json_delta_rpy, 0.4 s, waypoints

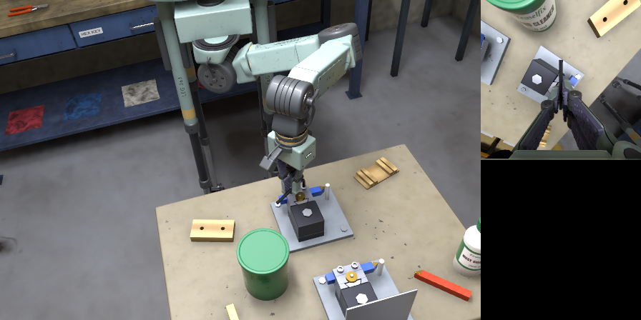R 688 130 120, 2 0 -100, -75 -66 -1, 4. Base. Camera 1336 40 903, -69 -2 -72, 9 99 -11

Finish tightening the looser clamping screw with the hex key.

{"arm": {"position": {"x": -21.8, "y": -8.9, "z": 0.0}, "rotation": {"roll": -0.6, "pitch": 0.1, "yaw": -36.1}, "grip": 0.00}}
